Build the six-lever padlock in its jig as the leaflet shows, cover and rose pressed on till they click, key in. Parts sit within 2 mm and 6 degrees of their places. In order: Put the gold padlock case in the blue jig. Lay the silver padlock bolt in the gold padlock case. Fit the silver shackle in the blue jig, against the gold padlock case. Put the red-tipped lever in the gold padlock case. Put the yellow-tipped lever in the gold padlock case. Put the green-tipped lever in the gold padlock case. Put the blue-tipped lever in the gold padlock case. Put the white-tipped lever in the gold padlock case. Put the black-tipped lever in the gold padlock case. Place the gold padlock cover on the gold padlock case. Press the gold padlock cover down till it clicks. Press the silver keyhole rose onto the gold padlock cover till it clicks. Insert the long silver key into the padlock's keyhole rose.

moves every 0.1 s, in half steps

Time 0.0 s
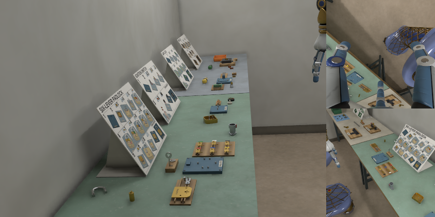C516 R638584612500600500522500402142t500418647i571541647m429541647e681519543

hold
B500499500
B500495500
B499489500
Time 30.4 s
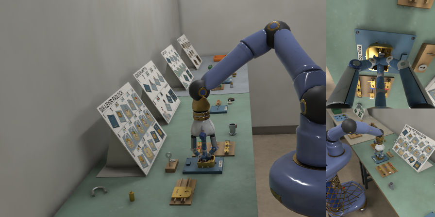C516 R521646594500600501417499556004t500489646i506503643m489506647e592544603

R501474507499500498500i504502503
R501466520t500500499i501501501
R501472523t500502499i501501500
R500484516
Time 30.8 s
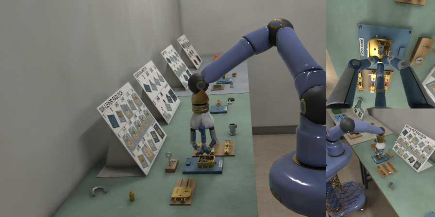C516 R521640597500600500417500556008t500487647i509505646m489506647e594542603

R500494510t500501500i501501500
Rm500501500
Ri501500501
R500500500i501500501
hold
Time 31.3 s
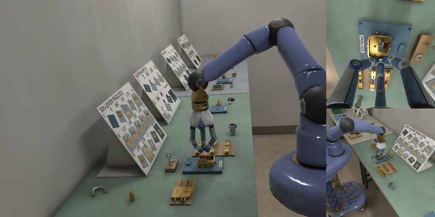C516 R521639599500600500417500556008t500488647i511506647m490506647e595542603

R501502502494500502500
R501504502483498504500
R503506503474498506500
R503510503467496507500
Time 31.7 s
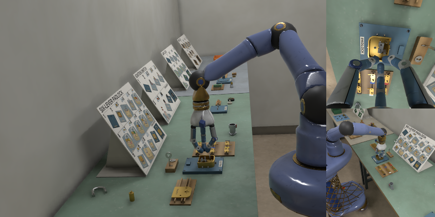C516 R522639599498599489417504555009t500488647i511506647m490506647e598547606

R503510503468496505500
R501508502480496504500
R500504500490498503500
R500500500496500501500
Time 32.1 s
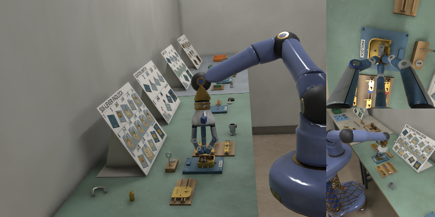C516 R522641599495596473415510552009t500488647i511506647m490506647e602555610

hold
hold
hold
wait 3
R501504494
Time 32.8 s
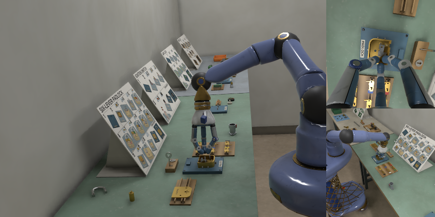C516 R522641599495596472415511552009t500488647i511506647m490506647e602555611

R500508490
R499510486
R499512486
R498514491
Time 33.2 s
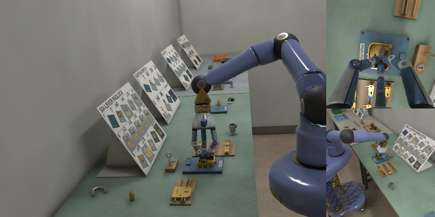C516 R522643596495596472415511552009t500488647i511506647m490506647e601556611

R498512494
R501510494
R501508494
Rm498500501
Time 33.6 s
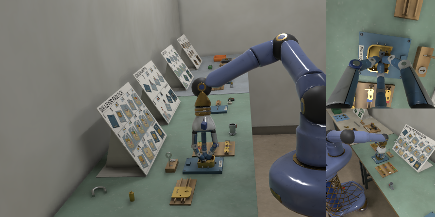C516 R522645595495596472415510552007t500488647i511506647m491506646e600556611

hold
R500504500t500503500m500499501
Rt500505500m503498501
Rt500505500
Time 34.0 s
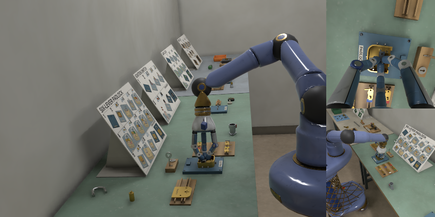C516 R521645595495596472415510552004t500490647i511506646m492505647e600556611

Rt500499500m504498500
Rt500502499i497499499m502498499
Rt500504498i495498498m504497497
hold
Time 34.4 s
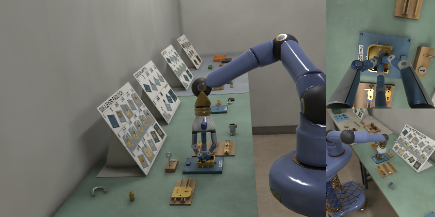C516 R522645595495596472415511552002t500492646i510506646m494504647e601557611

hold
Ri497498499
Rm504499498
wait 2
R500500500
hold
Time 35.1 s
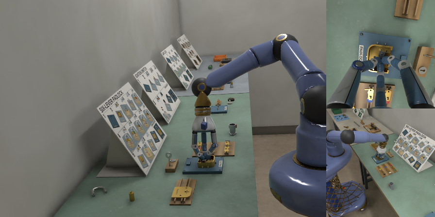C516 R522645595495596472415511552001t500493646i509506646m494503646e601557611

R499496498504500499500
R499494498509500498500
R499492498513500497500i497497498
R500492500519498498500
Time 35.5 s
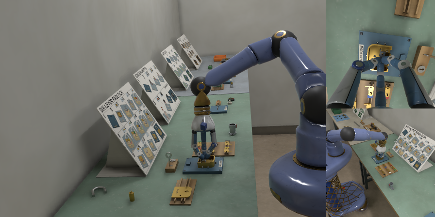C516 R521644595497598480415508552000t500493646i510505646m494503646e599553609

R500492497523500497500i496498498
R499492498525500495500
R499494498523500497500
R499496498519500498500
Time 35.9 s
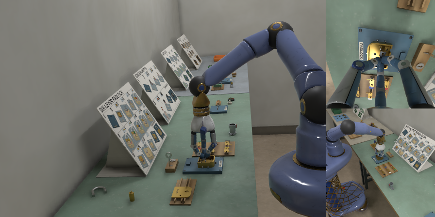C516 R521643595499600497415501553000t500493646i509505646m494503646e595545604

hold
R500500500504500499500
hold
hold
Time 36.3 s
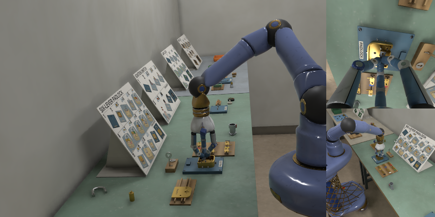C516 R521643595500600500415500553000t500493646i509505646m494503646e593542603

Ri496499498
hold
hold
R503502497503496500500
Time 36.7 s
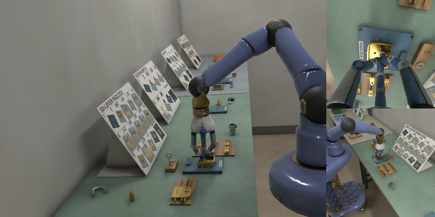C516 R522643595500600500415500553000t500493646i509506646m494503646e593543603

R503504497506494501500
R502506496508492501500e497498497
R502506496510490502500
R503506497507494502500m504500498
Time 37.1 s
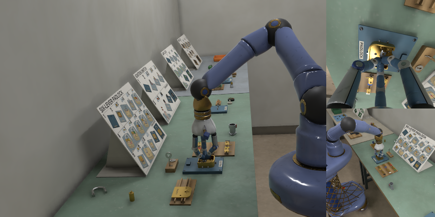C516 R522645594498600507412495547000t500493646i509506646m494503646e592542602

R502502499504498502500
R498500501503498500500
R500500500
hold
R500500500i496498498
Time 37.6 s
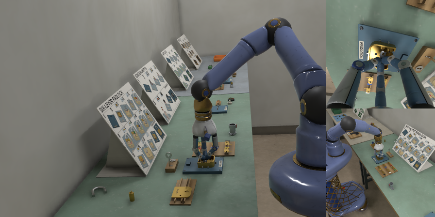C516 R522645595498600508411495546000t500493646i509506646m494503646e592541601

hold
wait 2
R500502500500498500500
R500506500500496500500
R500506500500496500500
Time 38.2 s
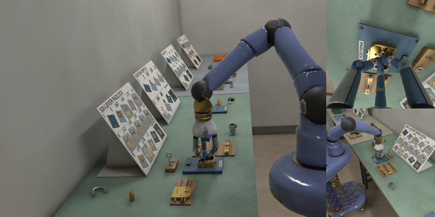C516 R522646595498600508411495545000t500493646i509506646m494503646e592542602

R500504500
R498502501500494500500
R497502500500492500500
R500502500500504500500
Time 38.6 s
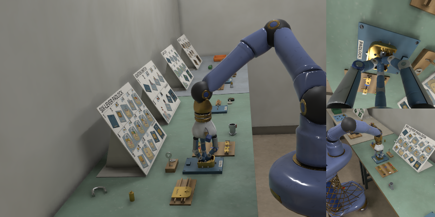C516 R522646595498600508409495542000t500493646i509506646m494503646e592542602

R504502499500514500500i495498498
R502502499500506500500
R498504501500492500500
R498504501m503500499
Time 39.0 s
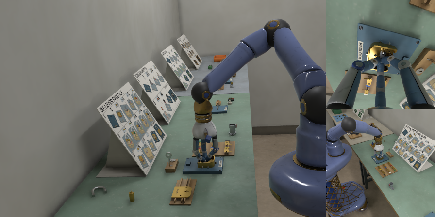C516 R522647595498600508410495543000t500493646i509505646m494503645e591542602

R500504500500500500500
R499504498500504500500
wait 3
Rt500501499i498499499m502500499
Rt500501500i499500500m501500500
R500500500t500499500i501501500m499501500
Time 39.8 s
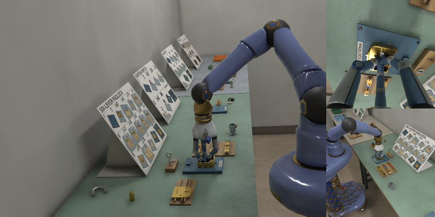C516 R522647595498600508411494544000t500493646i508505646m493504646e591542602

Rt500498500i502501500m498501500
Rt500497500i503502500m498501500
Rm498501500
hold
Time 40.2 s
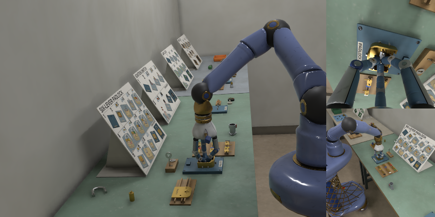C516 R522647595498600508411494544005t500490646i510506645m491505646e591542602

Ri503502501
hold
R500500500i503502501
hold
R500498500i503503502
R500490500i503503502
R500478500
R498468507496500498500t500499500i501500500m499501500
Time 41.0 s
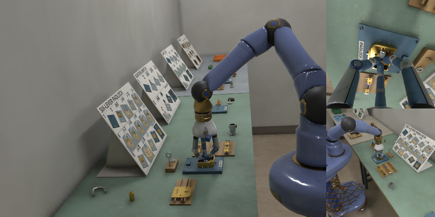C516 R522645595498600508411494544008t500490646i513509647m490505647e592541601

R497464518487500497500t500498500i498498500
R499470524487500497500
R500482518492500496500i498498500
R499494511496500498500
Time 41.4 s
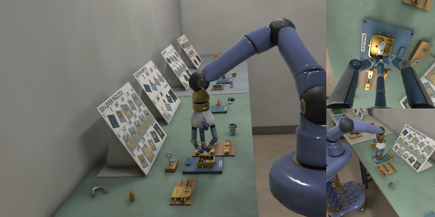C516 R522639598500600501410500545009t500488646i511507647m490506647e595542603

hold
hold
hold
R496484498500496500500t500497500i502501500m497502500
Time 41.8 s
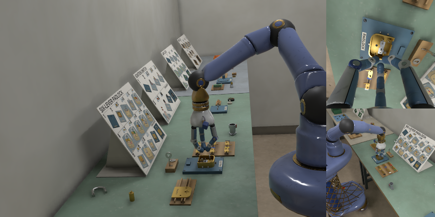C516 R522639599500600500410500545008t500488646i511506647m489506647e596543603

R492466494501492502500t500491500i507504500m492505500
R475456479504488502500i507504500
R451454460504482502500
R424470443505478503500
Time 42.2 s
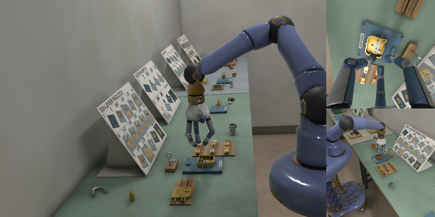C516 R516630594499600502407498536024t500480646i517510647m482510646e593539600

R408488433507476505500
R400498429505474506500
R397500432505474506500
R395500439505474506500
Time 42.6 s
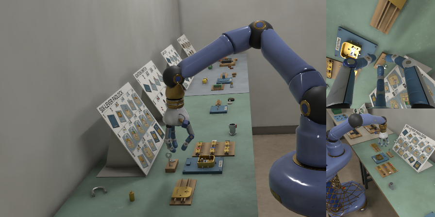C516 R495628579495600505402494517026t500479646i518510647m482511647e573542596

R393502446505472506500
R389502454504472507500
R386502462505474509500
R384502469505474509500
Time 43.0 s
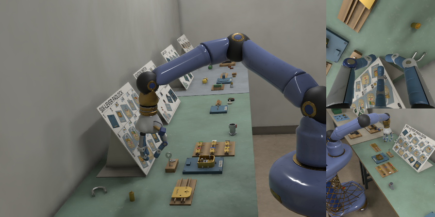C516 R471628569489599506401490497026t500479646i518510647m482511647e553551588

R379502476505474509500
R381504484505474509500
R382508489505474509500
R398524493503476510500
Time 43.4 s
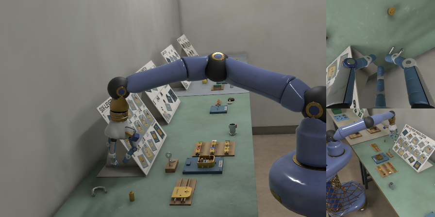C516 R444629564484598505404485477026t500479646i518510647m481511647e535564574

R417540496502478509500
R446548500504482507500
R470550501504486507500
R488536505502492506500
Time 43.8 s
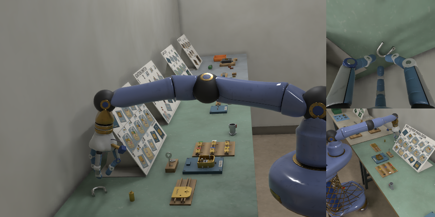C516 R432637563479598504408482465026t500479646i518510647m481511647e526576563

R495520504
R498510501501498502500
hold
hold
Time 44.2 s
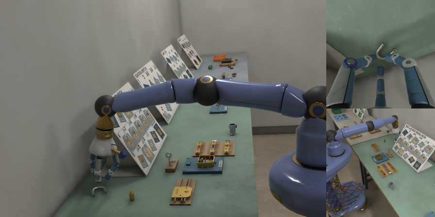C516 R431641563477597504410481462026t500479646i518510647m481511647e526578564

R501500502
hold
hold
hold
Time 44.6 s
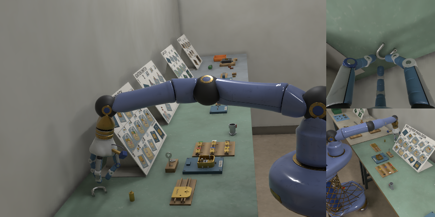C516 R431641563477597504410480462026t500479646i518510647m481511647e526577564

R505510493499504498500
R508522488497508497500
R507526489497508497500
R505526493499508498500
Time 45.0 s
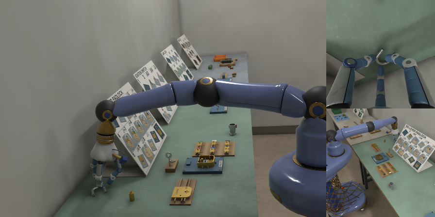C516 R432646561479598504408482467026t500479646i518510647m481511647e526579564

R503524497499504498500
R500520500
R500516500
R500512500
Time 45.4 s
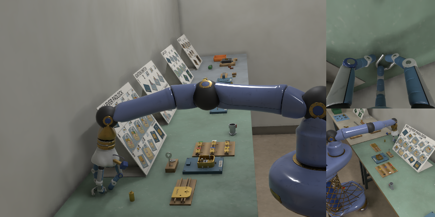C516 R433650561480598503407482468026t500479646i518510647m481511647e526581564

R500508500
Rt500499501
Rt500501501i497499500m502498500
Rt500503501i496497500m504497500
Ri496497500
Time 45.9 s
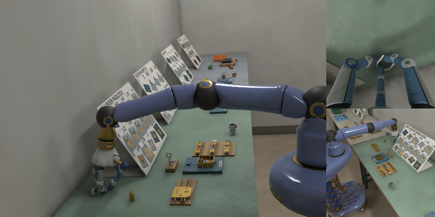C516 R433650561480598504407482468020t500482646i515509647m484510647e526581564

Rt500503501i495497500m504497500
Rt500503501i495497500m504497500
Rt500503501i495497500m504497500
Rt500504501i495497500m505497500
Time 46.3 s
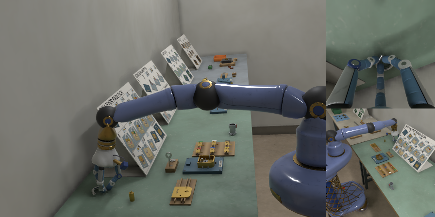C516 R433650561480598503407482468010t500487646i511506647m488506647e526581564

Rt500499501i495497500m505498500
Ri494497499m505497500
Rt500498500i494496499m505497500
Rt500501500i497497499
Rt500504498i495496496m505497496
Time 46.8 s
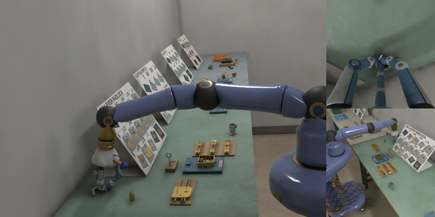C516 R433650561480598503407482468004t500486647i507505648m493504648e526581564

R502506499t500507497i492495494m507496494
R515504496
R529502491i492494496
R544500490i493494496m507495496e531456547
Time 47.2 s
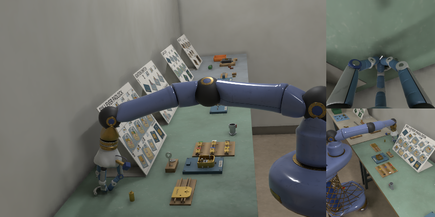C516 R436650560480598504407482468002t500488646i505505646m493505646e528579569

R552500488e531452544
R555500488e537456542
R554500490
R540500493
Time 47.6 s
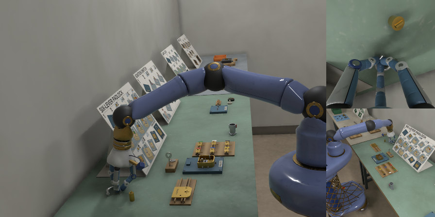C516 R447650558479598504407482468002t500489646i505505647m493504646e535569578

R526500494t500504499i495496497m506497497
R512500495t500501500i498499499m502499499
Rt500499500i501500500m499500500
R500500500t500498500i501501500m499501500
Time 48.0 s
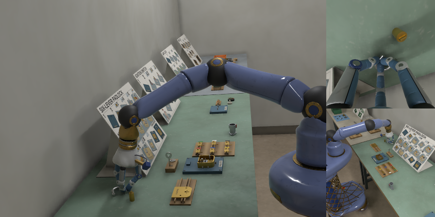C516 R451650557480598504407482468003t500488646i505506647m492505647e537567579

Rt500497500i502501500m498501500
Rt500497500i503501500
Rt500494500i508503500m494504500
Rt500492501i514506500m492505500
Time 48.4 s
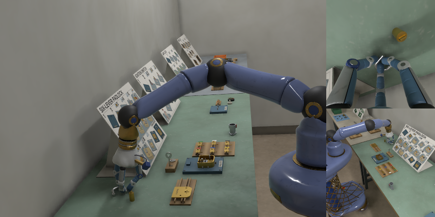C516 R451650557480598504407482468012t500483646i509508646m488507647e537567579

Rt500494501i515506500
Rt500495501i508503500m495503500
Ri502500500
Rt500496501
Rt500496501
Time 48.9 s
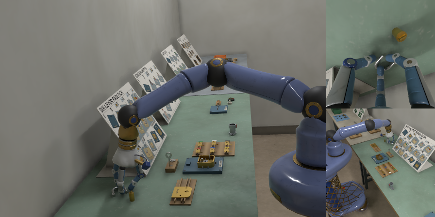C516 R451650557480598504407482468026t500479646i519511646m482511647e537567579

R500500500
R500498500t500496501
R500490500
R500482500
R500472500498500501500t500502500
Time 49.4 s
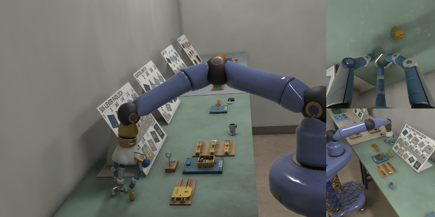C516 R451648557480598504407482468028t500476647i519511646m482511647e537566579

R500464500t500503500
R500460500
R500462500
R500472500
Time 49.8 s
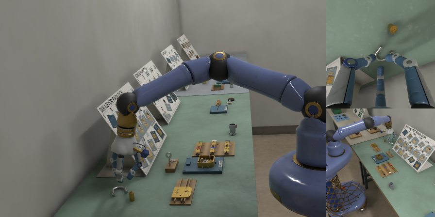C516 R451639557479598503407481468027t500479647i519511646m482511647e539562579

R500482500
R500490500
hold
R500498500
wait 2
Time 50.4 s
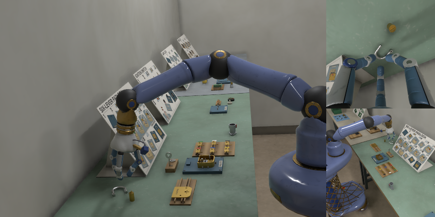C516 R451638557480598503407482468026t500479647i519511646m482511647e539561579

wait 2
Rt500497501i502501501m497501501
Rt500483505i515508505m485509505
Rt500462505i534519505m466520505
Rt500451500i545526500m455526500
Rt500457495i539523495m460523495
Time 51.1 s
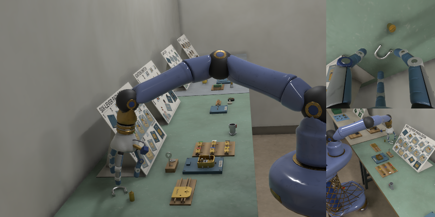C516 R451638557480598503407482468093t500445652i547527652m453527653e539561579

Rt500474494
Rt500487496m489506496
Rt500495499
Ri502501500
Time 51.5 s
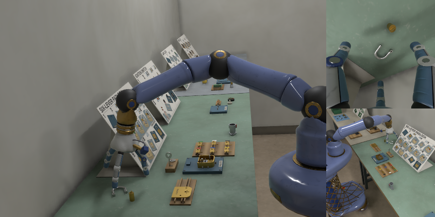C516 R451638557480598503407482468142t500419646i570540647m430541647e539561579

R500498500500502500500t500506501i497498500m502499500
R498496501500508500500t500514500i492495500m507496500
R498494501500514497500i489494500m510494500
R497490503500524497500t500509499i490495499m509495499
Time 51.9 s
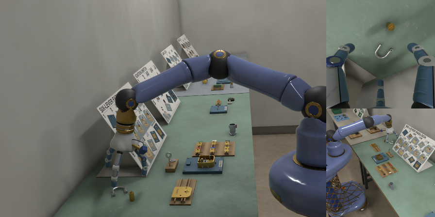C516 R450637557481598504405482473129t500429647i563536647m436537647e539560578

R497488505499536496500t500506500i490494500m509495500
R494492515498548494500t500505500i490494500m510495500
R491498520498556494500t500505500i489493500m510494500
R488504523498562494500t500505500i489494500m510494500
